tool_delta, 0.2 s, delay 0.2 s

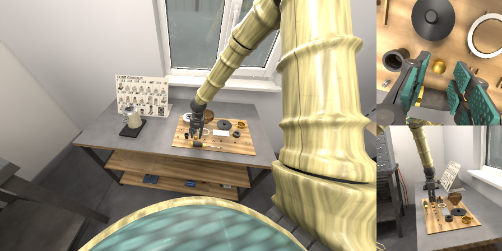R 51 608 540, -1 100 1, 99 1 -14, 37. Camera 665, 0 70 71, 100 0 0

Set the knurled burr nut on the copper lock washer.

R500499525500500500501
